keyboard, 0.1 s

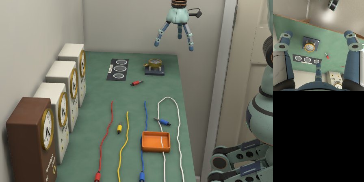R 177 531 1460, 0 100 0, -30 0 -95, 142, tips 0 -82 147, 71 41 147, -71 41 147. Base. Camera 678, 1 46 89, 100 -3 0

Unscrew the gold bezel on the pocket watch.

> a2 w1 e8 x16 thumb 0 5 0 index -4 -3 0 middle 4 -3 0
